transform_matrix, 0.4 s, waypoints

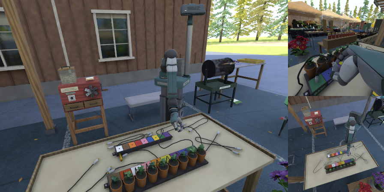R 597 369 147, 20 65 -74, 98 -10 17, 1, tips 17 35 106, 18 57 108, 6 45 62. Base. Camera 1363 613 712, -76 -53 -37, -55 83 -5
matrix: -0.037 0.980 0.197 0.597 0.756 -0.101 0.646 0.369 0.653 0.173 -0.737 0.147; gripper: 0.001; thumb: 0.017 0.035 0.106; index: 0.018 0.057 0.108; middle: 0.006 0.045 0.062
base: 0.000 0.000 0.000

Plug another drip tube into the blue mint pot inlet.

matrix: 0.139 0.962 0.236 0.628 0.525 -0.274 0.806 0.399 0.840 0.012 -0.543 0.117; gripper: 0.000; thumb: 0.020 0.055 0.094; index: 0.023 0.036 0.093
